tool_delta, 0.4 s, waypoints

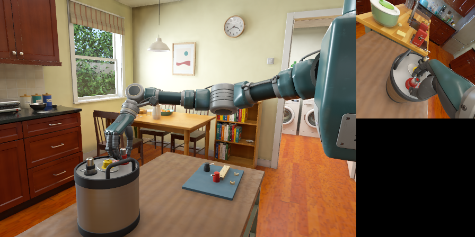R -181 269 732, 11 99 -9, -58 -1 -82, 28, tips 15 25 125, 24 69 125, 6 69 126, -10 40 65, -21 39 59. Base. Camera 1310, 0 19 98, 100 -2 0

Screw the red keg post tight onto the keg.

R500500500503499482478t500503499i500493500m500491499r500500501l500500500 B500500500
